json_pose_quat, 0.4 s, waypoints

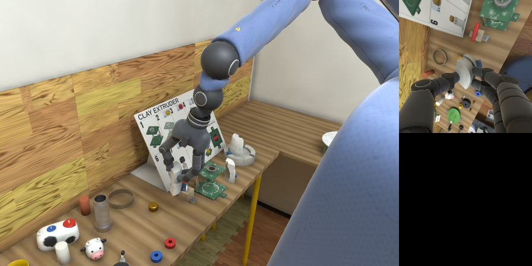R 586 85 191, 26 19 -95, -77 -54 -32, 21, tips 0 -21 175, 15 22 178, -15 22 178. Camera -80 466 721, 73 -50 -47, -55 -84 4
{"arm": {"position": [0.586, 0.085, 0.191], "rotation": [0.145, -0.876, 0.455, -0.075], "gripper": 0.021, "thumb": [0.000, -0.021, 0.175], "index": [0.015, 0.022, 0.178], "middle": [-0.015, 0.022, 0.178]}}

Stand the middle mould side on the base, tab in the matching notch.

{"arm": {"position": [0.653, -0.066, 0.215], "rotation": [0.149, -0.954, 0.258, -0.044], "gripper": 0.006, "thumb": [0.000, -0.005, 0.169], "index": [0.015, 0.007, 0.172], "middle": [-0.015, 0.009, 0.173]}}
